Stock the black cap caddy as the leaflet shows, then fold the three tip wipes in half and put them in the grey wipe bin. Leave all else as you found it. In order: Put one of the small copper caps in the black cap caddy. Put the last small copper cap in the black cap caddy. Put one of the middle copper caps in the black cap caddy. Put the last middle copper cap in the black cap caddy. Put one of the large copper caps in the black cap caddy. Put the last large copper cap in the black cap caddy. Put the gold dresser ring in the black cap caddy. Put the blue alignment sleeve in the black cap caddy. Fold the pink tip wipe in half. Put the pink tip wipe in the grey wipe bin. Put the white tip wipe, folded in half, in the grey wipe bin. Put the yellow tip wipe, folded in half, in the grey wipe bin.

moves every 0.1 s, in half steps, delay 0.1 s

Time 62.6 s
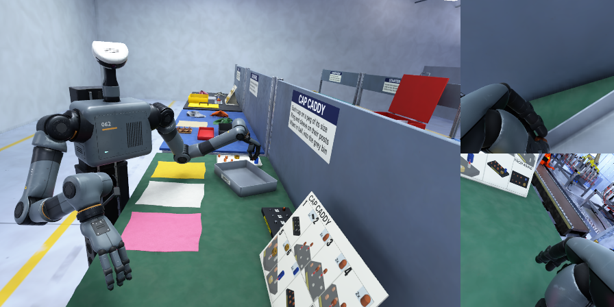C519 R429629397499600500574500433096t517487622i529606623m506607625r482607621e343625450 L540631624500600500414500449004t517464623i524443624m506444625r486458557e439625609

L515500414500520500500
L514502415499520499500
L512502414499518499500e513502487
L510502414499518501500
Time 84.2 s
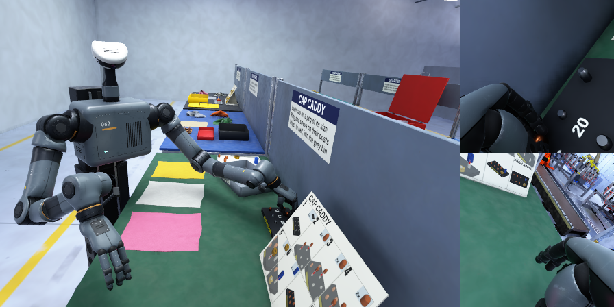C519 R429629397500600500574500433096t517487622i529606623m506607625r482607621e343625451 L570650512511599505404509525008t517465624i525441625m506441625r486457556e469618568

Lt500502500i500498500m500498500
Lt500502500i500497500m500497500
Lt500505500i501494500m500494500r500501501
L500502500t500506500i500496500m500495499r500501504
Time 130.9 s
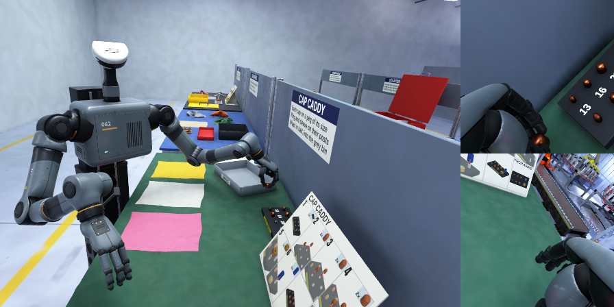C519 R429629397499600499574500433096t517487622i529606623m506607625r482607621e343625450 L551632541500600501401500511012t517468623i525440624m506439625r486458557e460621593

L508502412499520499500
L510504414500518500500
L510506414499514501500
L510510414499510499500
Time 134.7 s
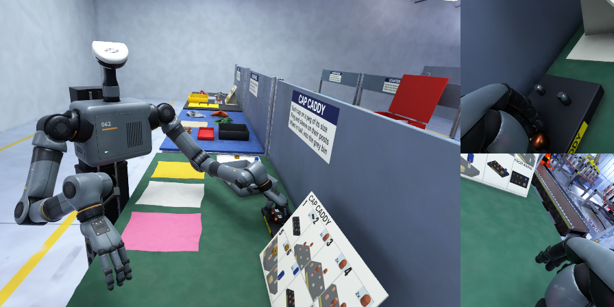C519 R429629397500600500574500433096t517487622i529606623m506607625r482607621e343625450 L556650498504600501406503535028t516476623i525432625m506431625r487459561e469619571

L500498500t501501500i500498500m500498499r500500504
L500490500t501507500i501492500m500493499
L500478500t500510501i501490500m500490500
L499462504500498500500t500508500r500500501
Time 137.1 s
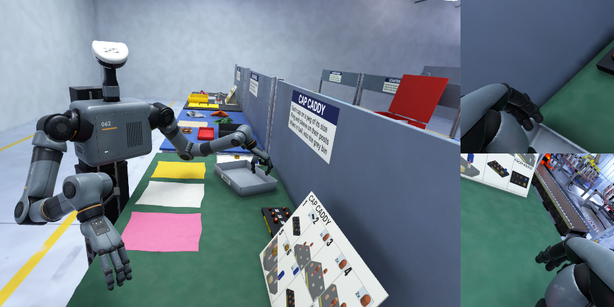C519 R429629397500600500574500433096t517487622i529606623m506607625r482607621e343625451 L545631580500600500400500505049t517486623i527421625m506421625r487460567e445621611

L489498585500492500500
L489498585500492500500
L488498586501490499500
L488500583501490499500
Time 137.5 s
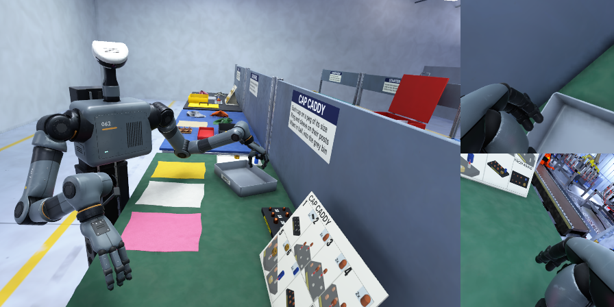C519 R429629397500600500574500433096t517487622i529606623m506607625r482607621e343625451 L543631600500600500400500498049t517486623i527421625m506421625r487460567e439619616

L488500583501492501500
L486500585501492501500
L485500586500492500500
L483500585500492500500
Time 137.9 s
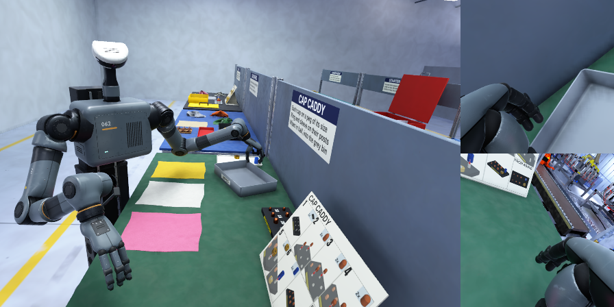C519 R429629397499600500574500433096t517487622i529606623m506607625r482607621e343625451 L540631618500600500400500492049t517486623i527421625m506421625r487460567e434618620

L483500585500492500500
L483502585500492500500
L483502585501492499500
L482502583501492499500
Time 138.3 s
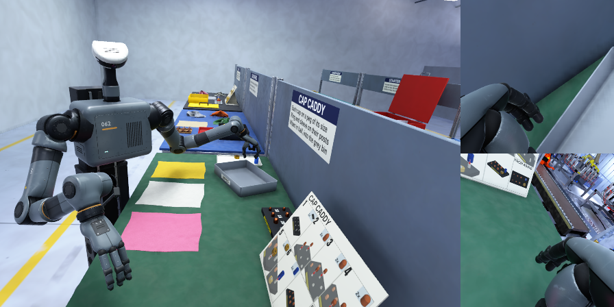C519 R429629397500600500574500433096t517487622i529606623m506607625r482607621e343625451 L536631637500600500401500486049t517486623i527421625m506421625r487460567e430616623

L480502585501492501500
L482504583501492501500
L482504583500492500500
L479504583500492500500
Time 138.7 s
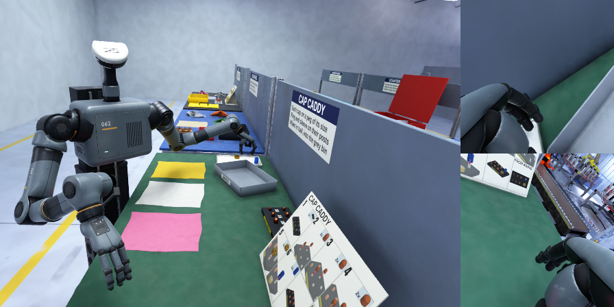C519 R429629397500600500574500433096t517487622i529606623m506607625r482607621e343625451 L531632656499600500402499480049t517486623i527421625m506421625r487460567e428613627

L479506583501492499500
L479508583501490499500
L478508582500492500500
L478508582500492500500
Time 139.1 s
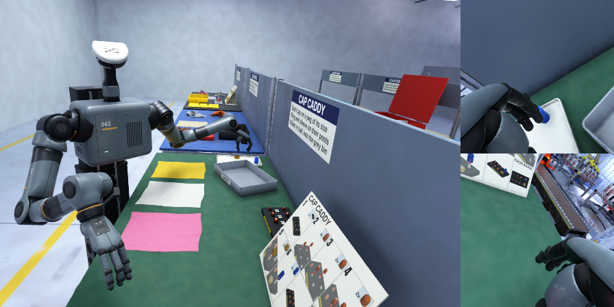C519 R429629397500600500574500433096t517487622i529606623m506607625r482607621e343625451 L527634675500600500404500474049t517486623i527421625m506421625r487460567e427610630

L478510582503492500500
L478514582503494500500
L478520576500494500500
L483530562501494499500
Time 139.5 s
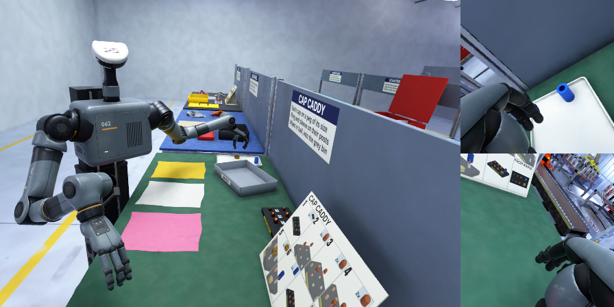C519 R429629397500600500574500433096t517487622i529606623m506607625r482607621e343625451 L522637693499600500405499469049t517486623i527421625m506421625r487460567e429605633

L487538544501494499500
L492534523
L499522507
L500512500
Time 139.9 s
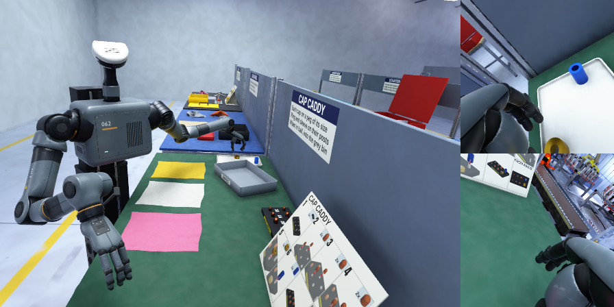C519 R429629397499600500574500433096t517487622i529606623m506607625r482607621e343625451 L519644701500600500406500466049t517486623i527421625m506421625r487460567e431603634

hold
hold
hold
L500502500501502501500
L500506500
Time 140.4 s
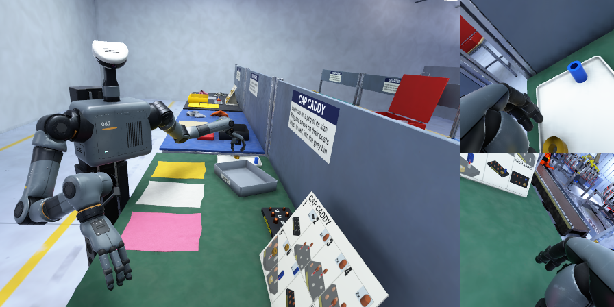C519 R429629397499600500574500433096t517487622i529606623m506607625r482607621e343625451 L519645701500600500406500466049t517486623i527421625m506421625r487460567e432603634

L501510501500504500500
L501516501500506500500
L500520500500508500500
L499524501500508500500
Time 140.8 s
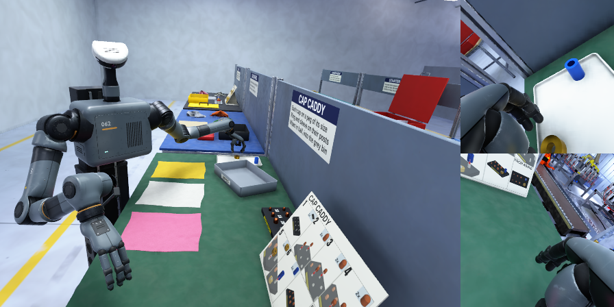C519 R429629397499600500574500433096t517487622i529606623m506607625r482607621e343625451 L519647701500600501405500469049t517486623i527421625m506421625r487460567e433603634

L499526501
L500526500500502500500
L500522500
L500518500
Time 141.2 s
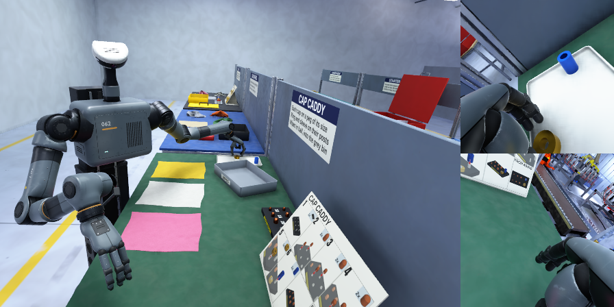C519 R429629397499600500574500433096t517487622i529606623m506607625r482607621e343625451 L519653701500600501404500473049t517486623i527421625m506421625r487460567e434603633

L500514500
L499508499
hold
L499500501
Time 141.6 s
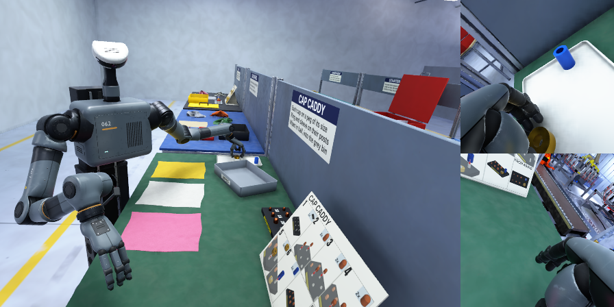C519 R429629397499600500574500433096t517487622i529606623m506607625r482607621e343625451 L519656701500600500404500473049t517486623i527421625m506421625r487460567e435604633

hold
L500500500
Lt500496500i500503500m500503500
Lt500494500i500505500m500505500
Lm500505500
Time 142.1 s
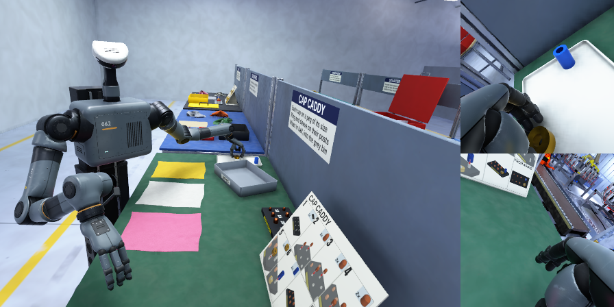C519 R429629397499600500574500433096t517487622i529606623m506607625r482607621e343625451 L519656701500600501404500473048t517485623i526421625m506421625r487460567e435604633

Lt500496500i500505500m500505500
Lt500497500i500505500m500505500
Lt500497500i500505500m500505500
Lt500497500i500505500m500501500
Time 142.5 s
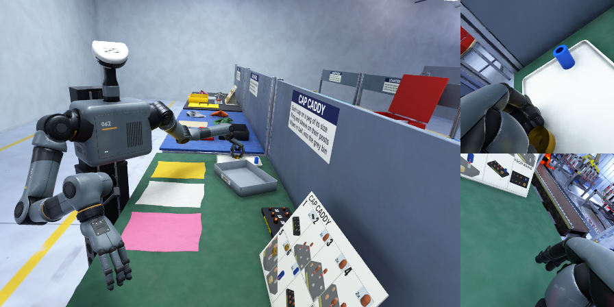C519 R429629397499600500574500433096t517487622i529606623m506607625r482607621e343625451 L519656701500600501404500473035t517479623i526428625m506427625r487460567e435604633

Lt500502500i500505500
Lt500499500i500501500m500502499
Lt500495499i500501499m500504499r500500499
Lt501493499m500504499r500500497
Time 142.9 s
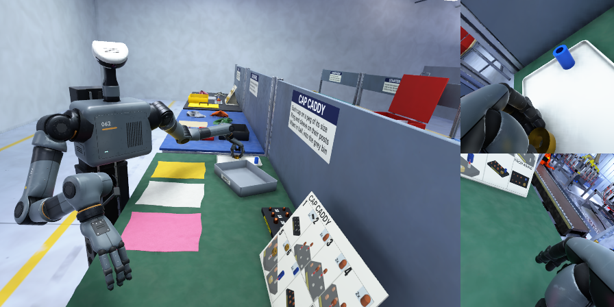C519 R429629397499600500574500433096t517487622i529606623m506607625r482607621e343625451 L519656701500600501404500473033t517480623i526431625m506429625r487460567e435604633

Lt501494499
Li500502500r500500497
Lt500493499i500503500r500500497
Lm500504499r500500497
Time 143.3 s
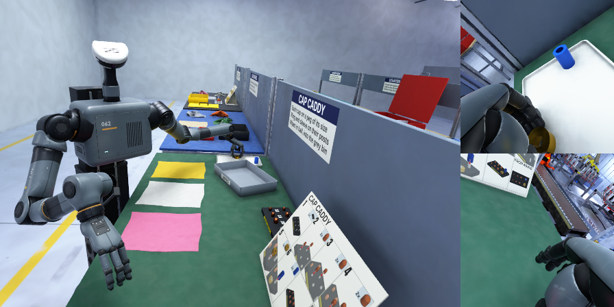C519 R429629397499600500574500433096t517487622i529606623m506607625r482607621e343625451 L519656701500600501404500473032t517478623i526431624m506430625r487460563e435604633

Lr500500497
Lt500492499i500503499m500505499r500500497
L500498500
L500490500r500499498
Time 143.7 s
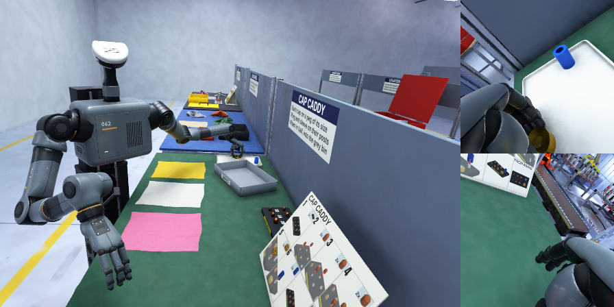C519 R429629397499600500574500433096t517487622i529606623m506607625r482607621e343625451 L519656701500600501404500473031t517478623i526431624m506430625r487460559e435604633

L500478500
L501458496
L501442487r500499499
L506436469t501491498i500504499
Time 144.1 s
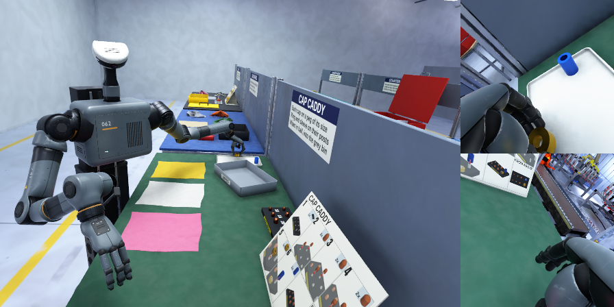C519 R429629397499600499574500433096t517487622i529606623m506607625r482607621e343625451 L520650701500600501404500473031t517478623i526431624m506430625r487459558e433603633

L508440449499500499500t501490498m500506498r500499499
L511450432
L514464424499502501500
L515476419499504501500
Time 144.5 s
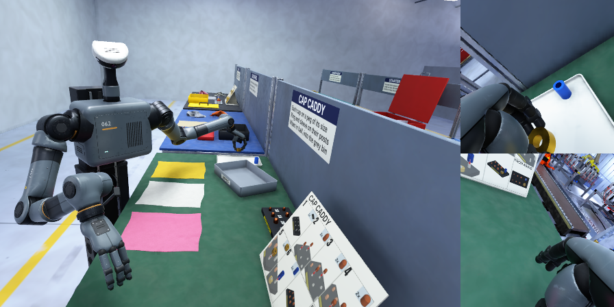C519 R429629397499600499574500433096t517487622i529606623m506607625r482607621e343625451 L522638689500600500404500473031t517478623i526431624m506430625r486457557e428606633

L518484417497506500500
L520486415497506500500
L520486415500508500500
L518490417500508500500
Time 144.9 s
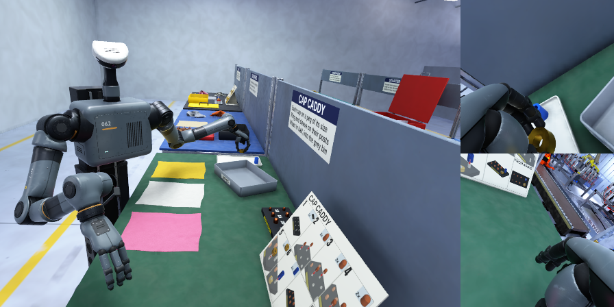C519 R429629397499600499574500433096t517487622i529606623m506607625r482607621e343625451 L526634670500600500403500477031t517478623i526431624m506430625r486457557e425610630

L521492417500506500500
L521492417499506501500e503510492
L520492415499506501500
L518492417500506500500
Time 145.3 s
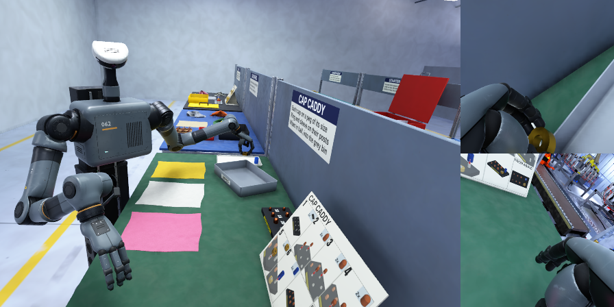C519 R429629397499600500574500433096t517487622i529606623m506607625r482607621e343625451 L530632652500600500402500482031t517478623i526431624m506430625r486457557e425614627

L518494417499506499500
L518496417499506499500
L520496415499506501500
L520498415499506501500
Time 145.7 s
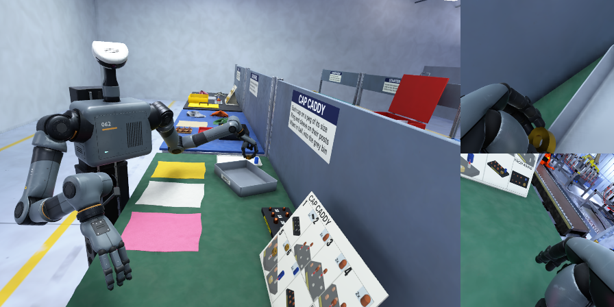C519 R429629397499600500574500433096t517487622i529606623m506607625r482607621e343625450 L534631633500600500401500486031t517478623i526431624m506430625r486457557e427617624

L517498415500508500500
L515498417500508500500
L515498414499510499500
L514500415500510500500
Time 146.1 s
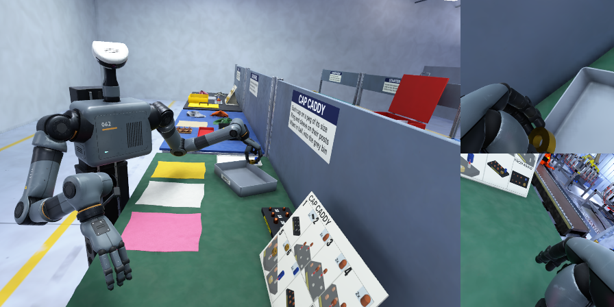C519 R429629397499600499574500433096t517487622i529606623m506607625r482607621e343625450 L539631614500600500400500492031t517478623i526431624m506430625r486457557e432619620

L514500415500510500500
L514498415499510501500
L514498415499510501500
L514500415499510499500
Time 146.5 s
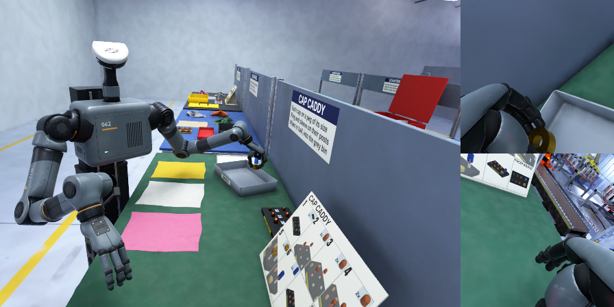C519 R429629397499600499574500433096t517487622i529606623m506607625r482607621e343625450 L542631595500600500400500499031t517478623i526431624m506430625r486457557e438620616

L514500415499510499500
L512498414500510500500
L511498415500510500500
L511500415499510499500
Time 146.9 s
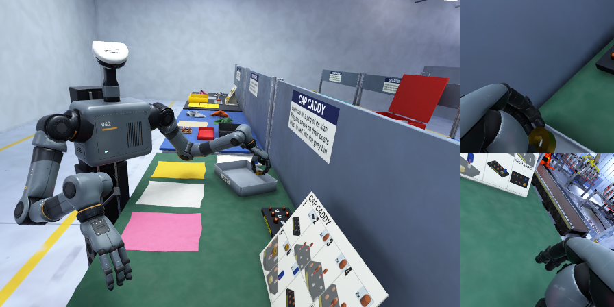C519 R429629397499600499574500433096t517487622i529606623m506607625r482607621e343625450 L545631576500600500400500507031t517478623i526431624m506430625r486457557e445621611

L511500415499510499500
L511498415500510500500
L512498414500510500500
L514500415500510500500
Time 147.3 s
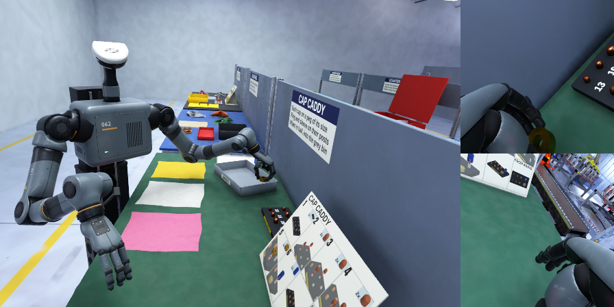C519 R429629397499600499574500433096t517487622i529606623m506607625r482607621e343625450 L548631557500600500401500514031t517478623i526431624m506430625r486457557e453621604

L511500415500510500500
L511498415499510499500
L511498415499510499500
L511500415500510500500
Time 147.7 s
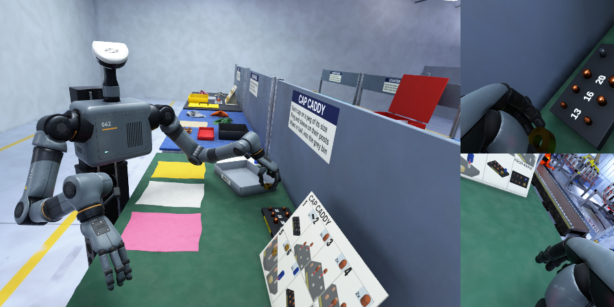C519 R429629397499600499574500433096t517487622i529606623m506607625r482607621e343625450 L551631538500600500402500522031t517478623i526431624m506430625r486457557e461620595

L511500415500510500500e534486457
L511498415497510500500
L511498415497510500500
L511498415499510499500
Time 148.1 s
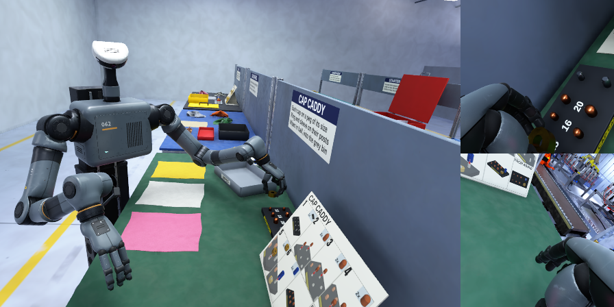C519 R429629397499600499574500433096t517487622i529606623m506607625r482607621e343625451 L554631519500600500404500529031t517478623i526431624m506430625r486457557e468617585

L511498415499510499500
L511500415500510500500
L511504415500510500500
L512506417500508497500
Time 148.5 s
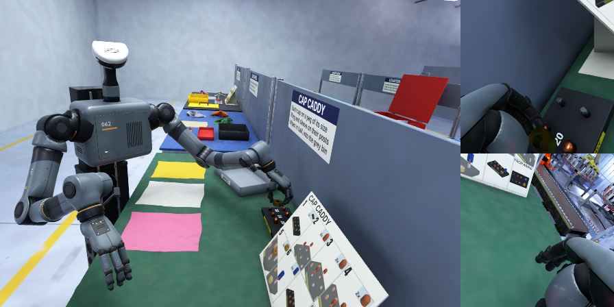C519 R429629397499600499574500433096t517487622i529606623m506607625r482607621e343625451 L556631500499600500407499537031t517478623i526431624m506430625r486457557e474614572

L513510419500508497500
L508520432500508500500
L503528446500508500500
L501526470
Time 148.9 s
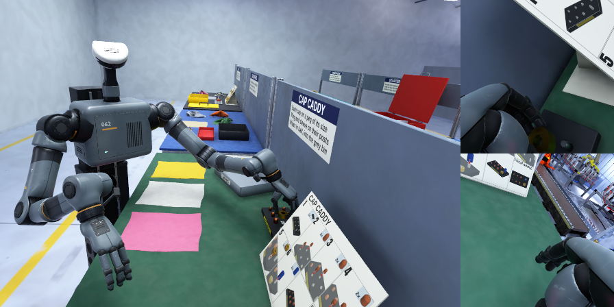C519 R429629397499600500574500433096t517487622i529606623m506607625r482607621e343625451 L558635483499600501409499543031t517478623i526431624m506430625r486457557e477609559

L499520490499502499500
L500510500
L500504503
hold
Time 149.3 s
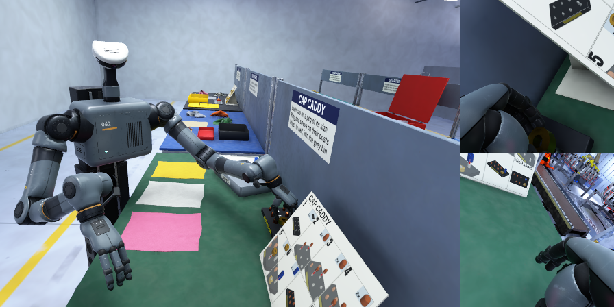C519 R429629397499600500574500433096t517487622i529606623m506607625r482607621e343625451 L559638481500600501410500544031t517478623i526431624m506430625r486457557e477609556

hold
L499508501503500500500
L497520500504500499500
L497524500504500499500
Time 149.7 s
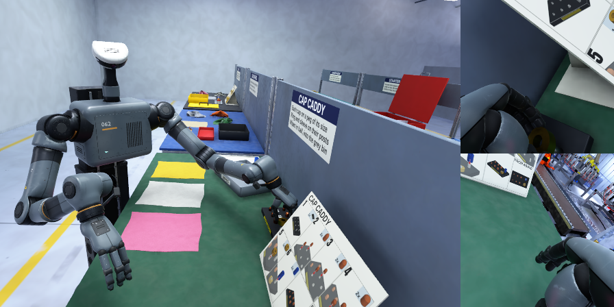C519 R429629397499600500574500433096t517487622i529606623m506607625r482607621e343625451 L559640481500600502410499544031t517478623i526431624m506430625r486457557e477609556

L497522500504500499500
L497514500
L497506500
L500504500
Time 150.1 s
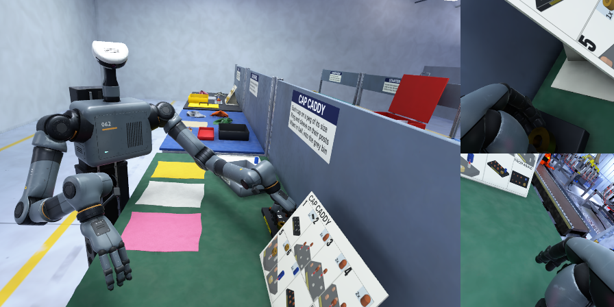C519 R429629397499600500574500433096t517487622i529606623m506607625r482607621e343625451 L558644481501600504410499544031t517478623i526431624m506430625r486457557e476610556

L500508500
L500510500
L499512501
L500512500
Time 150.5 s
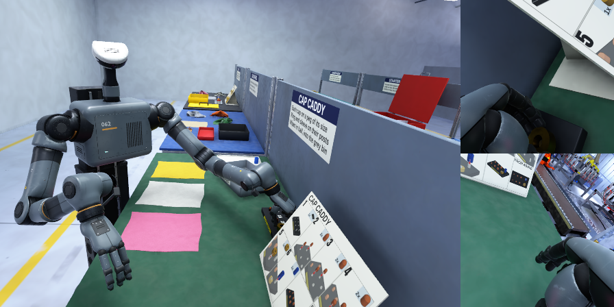C519 R429629397499600500574500433096t517487622i529606623m506607625r482607621e343625451 L558646481501600504410499544031t517478623i526431624m506430625r486457557e475610556

L500512500
L500510500
L500512500
L500510500
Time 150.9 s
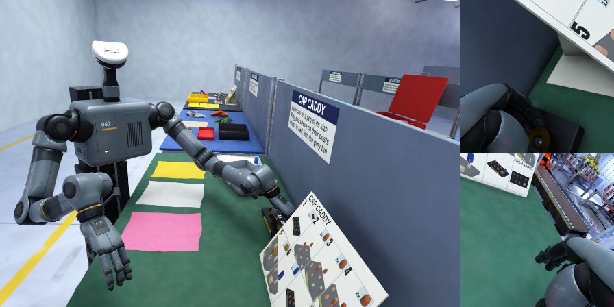C519 R429629397499600500574500433096t517487622i529606623m506607625r482607621e343625451 L558649481501600504410499544031t517478623i526431624m506430625r486457557e475611556

L500508500
L500506500
L499508501
hold
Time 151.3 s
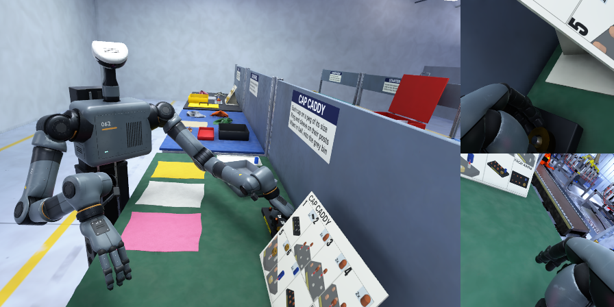C519 R429629397500600500574500433096t517487622i529606623m506607625r482607621e343625451 L558650481501600504410500544030t517478623i526431624m506430624r486457557e475611556

hold
L501504501
L501500501
L500496500
L500494500
hold
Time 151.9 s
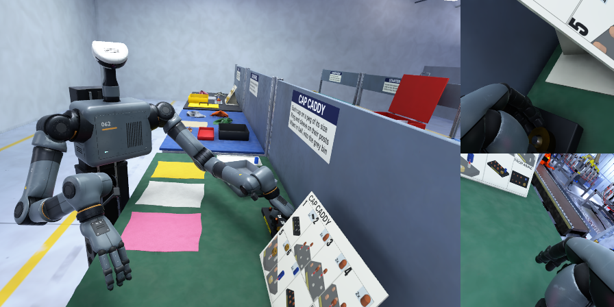C519 R429629397499600500574500433096t517487622i529606623m506607625r482607621e343625451 L558650481501600504410499544031t517478623i526431624m506430624r486457557e475611556

L500494500
hold
hold
L500502500
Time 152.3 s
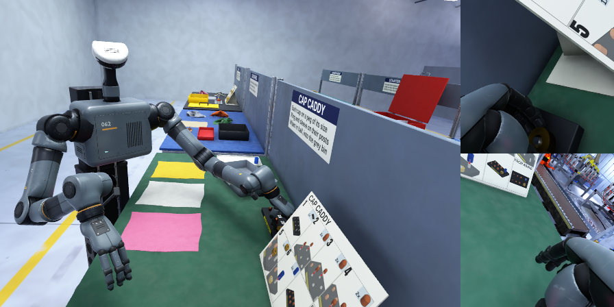C519 R429629397499600500574500433096t517487622i529606623m506607625r482607621e343625451 L558649481501600504410499544031t517478623i526431624m506430624r486457557e475611556

L499506501t502489498i500503500m500506498
L499506501
L500502500
hold
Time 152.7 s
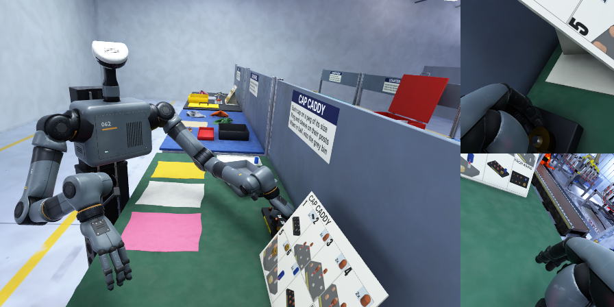C519 R429629397499600500574500433096t517487622i529606623m506607625r482607621e343625451 L558650481501600504410499544031t518478623i526431625m506430624r486457557e475611556

hold
L500502500t500495499i500502500m500503499
Lt499500500i500499500m500501500
Lt500501500m500499500
Lt500502500i500498500m500498500
Lt500502500i500498500m500498500
Lt500503500i500497500m500497500
Lt500506500i501493500m500494500r500501504
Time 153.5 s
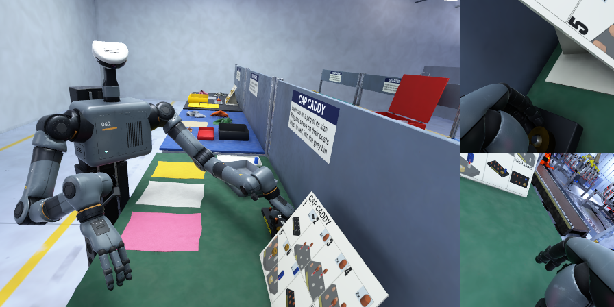C519 R429629397499600500574500433096t517487622i529606623m506607625r482607621e343625451 L558650481501600504410499544036t517480623i526429625m506428625r486457557e475611556

Lt500504500m500494500r500502506
Lr500502507
Li500498500r500501505
Lr500500504
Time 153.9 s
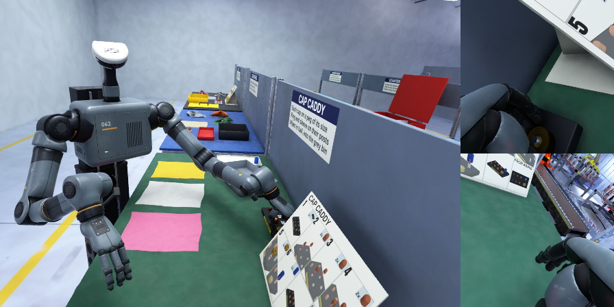C519 R429629397499600500574500433096t517487622i529606623m506607625r482607621e343625451 L558650481501600504410499544046t517485623i526422625m506422625r487460563e475611556

hold
hold
hold
L500490500t500499500m500501500
L500478500t500495500i500502500m500503500r500500499
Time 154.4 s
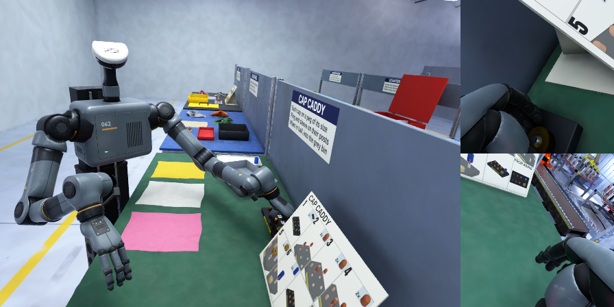C519 R429629397499600500574500433096t517487622i529606623m506607625r482607621e343625451 L558650481501600504410499544047t517485623i526422625m506421625r487459566e475611556

L500458503500498500500t500498500r500500501
L499444513499496501500t500498500m500501500r500500501
L494444540496492501500t500494499i500504499m500503499r500500499
L489456565496488501500t500499500i500501500m500501500r500501500
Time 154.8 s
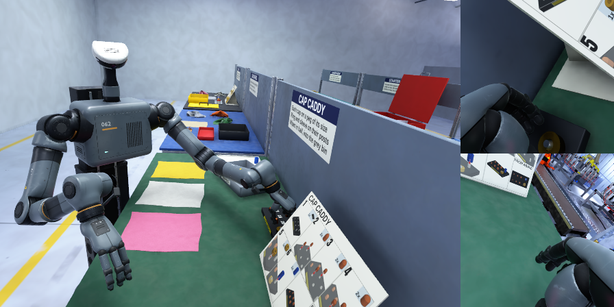C519 R429629397499600500574500433096t517487622i529606623m506607625r482607621e343625451 L558642482501600503410499543042t517482623i526423625m506424625r487460567e476610557

L487468581496486501500t500496500i500502500m500503500r500500499
L489478585497486503500t499502500m500500501r500500501e489518565
L489486588499486501500i500501500
L489490588500486500500t500502500m500499500
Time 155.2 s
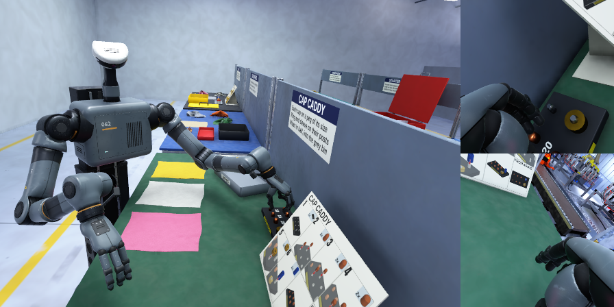C519 R429629397499600500574500433096t517487622i529606623m506607625r482607621e343625450 L555634498500600500406500533036t517479623i526426625m506426625r487460566e474614569

L489494588501486501500
L490494589501484501500
L489494588501484501500
L489494588501486501500
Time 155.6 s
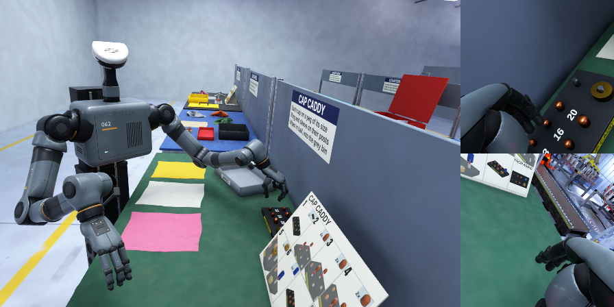C519 R429629397500600500574500433096t517487622i529606623m506607625r482607621e343625450 L553632517500600499403500523039t517481623i526426624m506425625r487460567e469618582

L489494588501486501500
L489494588501486501500
L490494586500486500500
L492496588500486500500
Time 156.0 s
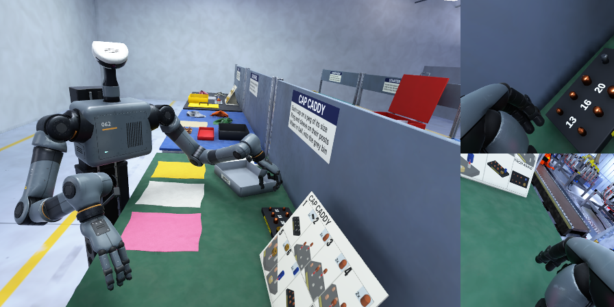C519 R429629397500600500574500433096t517487622i529606623m506607625r482607621e343625450 L550631537500600500401500512039t517481623i526426624m506425625r487460567e462620593

L492496588501486501500
L492496588501486501500
L492496588500486500500
L493496586501486499500
